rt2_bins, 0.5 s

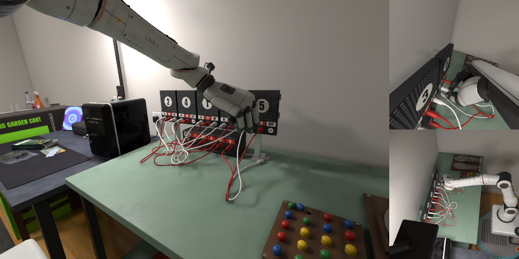R 716 -161 910, 39 -6 -92, -1 -100 6, 0, tips 30 57 177, 31 78 177, 8 62 105, -14 57 94, -30 55 84. Base. Camera 131 -386 1097, 77 58 -28, 59 -81 -6

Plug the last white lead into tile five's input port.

0 130 127 129 128 128 128 255 131 135 123 128 128 128 128 128 128 128 128 128 128 128 128 128 128 128
